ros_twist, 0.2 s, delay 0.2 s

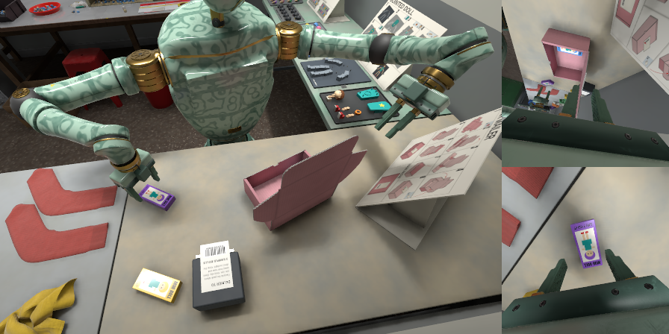R 369 -353 85, 1 1 -100, -69 72 0, 72. L 569 287 271, 9 -64 -77, 99 13 0, 24. Base. Camera 848 -168 681, -58 19 -79, 36 93 -3

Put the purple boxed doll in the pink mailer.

right_twist: {linear: {x: -0.003, y: 0.003, z: -0.125}, angular: {x: -0.01, y: 0.03, z: 0.00}}
right_gripper: {position: 0.072}
left_twist: {linear: {x: 0.000, y: 0.000, z: 0.000}, angular: {x: 0.00, y: 0.00, z: 0.00}}
left_gripper: {position: 0.024}
cmd_vel: {linear: {x: 0.000, y: 0.000}, angular: {z: 0.00}}
